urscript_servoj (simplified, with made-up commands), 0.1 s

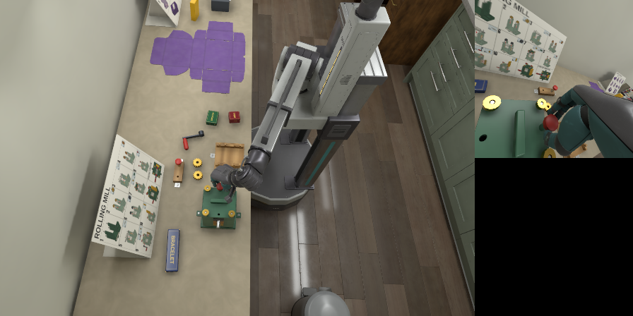R joints -66 97 186 -35 -105 101, 408 550 203, 0 3 -100, 75 -66 -2, 25, tips 12 26 122, 24 66 123, 6 66 123, -8 29 69, -16 31 59. Torso joints 704. Base. Camera 429 1041 1370, -7 -47 -88, -100 3 6
servoj([-1.1546, 1.6946, 0.186, -0.6188, -1.8384, 1.7632])
rq_move(186)
set_thumb([0.012, 0.026, 0.122])
set_index([0.024, 0.066, 0.123])
set_middle([0.006, 0.066, 0.123])
set_ring([-0.008, 0.029, 0.069])
set_little([-0.016, 0.031, 0.059])
set_torso([0.704])
set_base([0.000, 0.000, 0.0000])

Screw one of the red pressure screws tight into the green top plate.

servoj([-1.1570, 1.6989, 0.160, -0.6319, -1.6974, 1.5427])
rq_move(184)
set_thumb([0.015, 0.027, 0.122])
set_index([0.024, 0.068, 0.123])
set_middle([0.006, 0.068, 0.123])
set_base([0.000, 0.000, 0.0001])
